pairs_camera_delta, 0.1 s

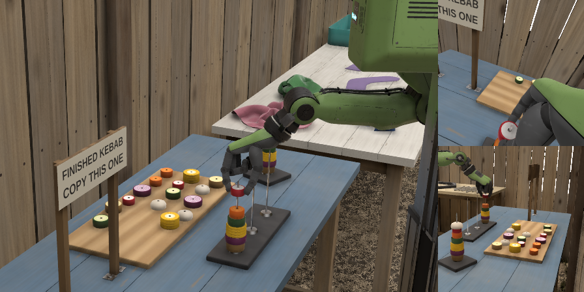R 42 89 1583, -16 99 3, -93 -16 34, 14, tips 15 27 124, 15 68 125, 7 44 63, -10 42 56. Base. Camera 802, 3 -94 -35

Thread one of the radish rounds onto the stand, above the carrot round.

position x=-1 y=+23 z=+9 rotation rx=+0.2 ry=+0.2 rz=+0.2 grip=-14 thumb thumb_x=-1 thumb_y=+6 thumb_z=-1 index index_x=+1 index_y=-7 index_z=-1 middle middle_x=+0 middle_y=+1 middle_z=+0 ring ring_x=+0 ring_y=+0 ring_z=+0 | base forward=+0 left=+0 turn_left=+0.0
